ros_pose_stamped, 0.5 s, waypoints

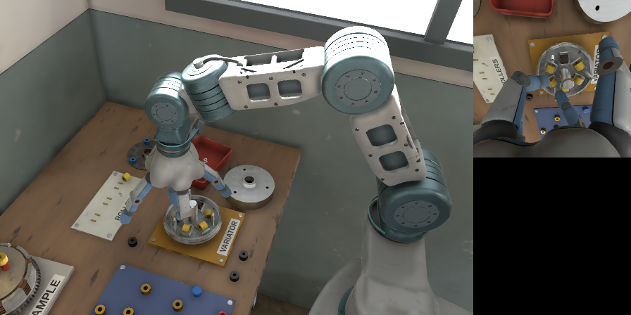R 497 2 80, 0 0 -100, -79 61 0, 21, tips 0 -19 158, 105 0 152, 0 21 158, -104 0 153. Camera 130 449 764, 34 -64 -69, -86 -52 5
pose: {position: {x: 0.4970, y: 0.0021, z: 0.0801}, orientation: {x: -0.442, y: 0.897, z: -0.002, w: 0.000}}
gripper: {position: 0.0210}
thumb: {thumb_x: 0.0000, thumb_y: -0.0192, thumb_z: 0.1576}
index: {index_x: 0.1050, index_y: 0.0000, index_z: 0.1522}
middle: {middle_x: 0.0000, middle_y: 0.0208, middle_z: 0.1576}
ring: {ring_x: -0.1040, ring_y: 0.0000, ring_z: 0.1528}

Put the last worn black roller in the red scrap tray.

pose: {position: {x: 0.4935, y: -0.0065, z: 0.1316}, orientation: {x: -0.117, y: 0.993, z: 0.002, w: 0.001}}
thumb: {thumb_x: 0.0000, thumb_y: -0.0202, thumb_z: 0.1576}
index: {index_x: 0.1234, index_y: 0.0000, index_z: 0.1388}
middle: {middle_x: 0.0000, middle_y: 0.0196, middle_z: 0.1576}
ring: {ring_x: -0.1233, ring_y: 0.0000, ring_z: 0.1386}
